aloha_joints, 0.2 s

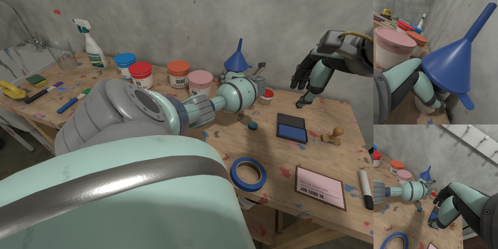R joints 105 -3 -86 94 -108 59 -124, 430 259 314, 1 15 -99, 61 78 13, 44, tips 15 17 125, 22 76 126, 4 77 125, -12 77 122. L joints 40 36 -19 51 -30 -81 162, 605 697 73, 58 68 -45, 76 -64 0, 67, tips 15 -3 124, 21 -85 125, 4 -87 125, -13 -86 122. Torso joints 478. Camera 82 74 543, 26 63 -73, 92 -40 -1
[0.699, 0.620, -0.325, 0.894, -0.527, -1.406, 2.825, 0.70, 0.015, -0.003, 0.124, 0.021, -0.085, 0.125, 0.004, -0.087, 0.125, -0.013, -0.086, 0.122, 1.836, -0.060, -1.507, 1.636, -1.879, 1.035, -2.166, 0.46, 0.015, 0.017, 0.125, 0.022, 0.076, 0.126, 0.004, 0.077, 0.125, -0.012, 0.077, 0.122, 0.478]

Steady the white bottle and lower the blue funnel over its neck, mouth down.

[0.697, 0.617, -0.325, 0.881, -0.530, -1.395, 2.835, 0.55, 0.015, -0.006, 0.124, 0.021, -0.083, 0.125, 0.004, -0.086, 0.125, -0.012, -0.085, 0.122, 1.836, -0.060, -1.506, 1.639, -1.879, 1.036, -2.164, 0.46, 0.015, 0.017, 0.125, 0.021, 0.076, 0.126, 0.004, 0.077, 0.125, -0.012, 0.077, 0.122, 0.478]
